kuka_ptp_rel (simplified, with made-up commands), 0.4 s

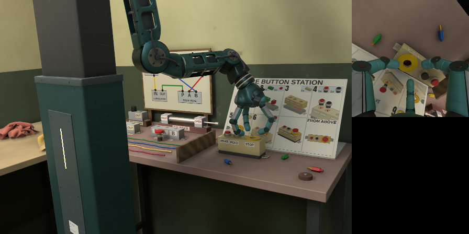R joints 19 0 91 -34 -69 -118, 379 -163 74, 0 0 -100, -27 96 0, 52, tips 0 -34 139, 30 17 139, -29 17 139. Torso joints 789. Base. Camera -522 -747 366, 68 70 -21, 71 -71 -6

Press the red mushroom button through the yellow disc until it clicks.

PTP_REL {A1 -14.66, A2 -5.47, A3 7.82, A4 -1.92, A5 -7.87, A6 8.10}
GRIP(38.1)
SET_thumb({thumb_x 0.0, thumb_y 4.0, thumb_z -1.6})
SET_index({index_x -6.0, index_y -3.4, index_z -2.5})
SET_middle({middle_x 6.0, middle_y -3.4, middle_z -2.5})
